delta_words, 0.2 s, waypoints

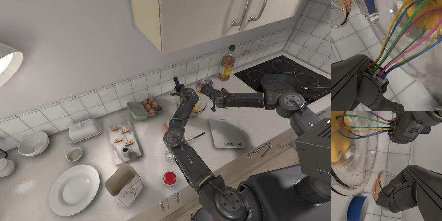R 237 712 784, 29 59 76, -85 -20 48, 0, tips 15 31 105, 17 43 106, 4 40 103, -10 41 102, -22 46 92. L 31 721 794, -81 40 43, -53 -18 -83, 9, tips 13 -2 105, 17 -25 71, 5 -23 65, -7 -20 62, -14 -28 82. Base. Camera 836, -3 75 66, 100 4 0

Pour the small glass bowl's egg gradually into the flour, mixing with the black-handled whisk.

R right 0 tipaway 0t501524490i499485494m500498499r500499499l499499499 L down 2 near 14 tipnear 3 close 1t499499500i500501498m500500499r500500498l501501499 B500500500
